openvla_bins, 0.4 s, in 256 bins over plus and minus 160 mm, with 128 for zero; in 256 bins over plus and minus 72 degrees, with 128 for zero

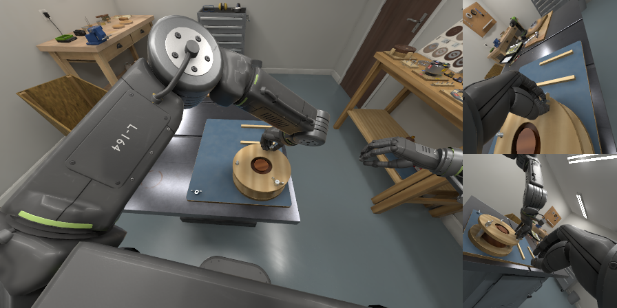R 367 17 419, -47 26 84, -66 -74 -14, 5, tips 13 31 104, 17 48 105, 3 49 105, -11 49 103, -23 51 92. L 147 -25 551, 0 60 80, 50 69 -52, 6, tips 14 -30 104, 18 -52 106, 4 -45 104, -10 -42 102, -23 -44 92. Base. Camera 518, 0 -63 -78

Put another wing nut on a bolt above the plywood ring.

128 128 128 128 128 128 17 128 128 128 128 128 128 128 128 128 128 128 128 128 128 128 126 127 128 128 163 171 0 127 130 129 128 127 129 128 127 129 128 128 128 128 128 128 128 128 128
